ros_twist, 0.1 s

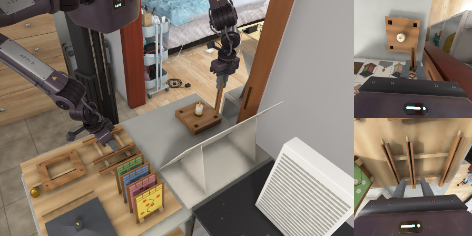R 325 -368 80, 16 30 -94, -90 44 -1, 40. L 577 36 204, 0 0 -100, 44 90 0, 16. Base. Camera 826 -838 814, -34 66 -67, 87 49 4

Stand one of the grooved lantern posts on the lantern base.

right_twist: {linear: {x: 0.000, y: 0.000, z: 0.000}, angular: {x: 0.00, y: 0.00, z: 0.00}}
right_gripper: {position: 0.040}
left_twist: {linear: {x: 0.010, y: -0.009, z: -0.020}, angular: {x: 0.00, y: 0.00, z: 0.00}}
left_gripper: {position: 0.000}
cmd_vel: {linear: {x: 0.000, y: 0.000}, angular: {z: 0.00}}
